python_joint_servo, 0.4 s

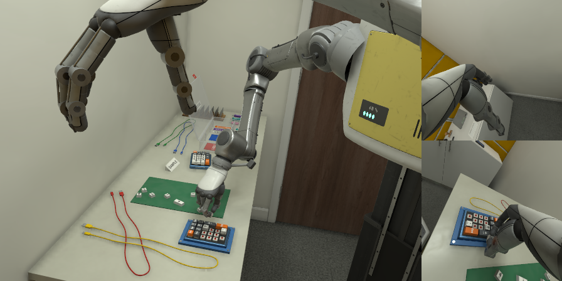R joints -22 74 -45 116 -18 -18 68, 300 -394 54, -1 -2 -100, 90 43 -2, 2, tips 17 38 123, 19 63 125, 7 48 68, -11 47 60. L joints 90 42 -59 106 64 -97 78, 674 35 576, 0 0 -100, -100 0 0, 104, tips 9 10 133, 25 -112 135, 6 -113 135, -11 -113 131. Torso joints 882. Base. Camera 784 388 697, -47 -79 -39, -87 48 7
right.servo_j([-0.385, 1.300, -0.789, 2.028, -0.321, -0.318, 1.186])
right.gripper.move(0.002)
right.move_thumb(0.017, 0.038, 0.123)
right.move_index(0.019, 0.063, 0.125)
right.move_middle(0.007, 0.048, 0.068)
right.move_ring(-0.011, 0.047, 0.060)
left.servo_j([1.568, 0.728, -1.027, 1.854, 1.116, -1.694, 1.365])
left.gripper.move(0.104)
left.move_thumb(0.009, 0.010, 0.133)
left.move_index(0.025, -0.112, 0.135)
left.move_middle(0.006, -0.113, 0.135)
left.move_ring(-0.011, -0.113, 0.131)
torso.move(0.882)
base.move(0.000, 0.000, 0.000)

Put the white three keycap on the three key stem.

right.servo_j([-0.102, 1.350, -1.115, 2.037, -0.271, -0.220, 0.986])
right.gripper.move(0.000)
right.move_thumb(0.019, 0.046, 0.120)
right.move_index(0.020, 0.055, 0.121)
left.servo_j([1.568, 0.728, -1.026, 1.856, 1.117, -1.696, 1.367])
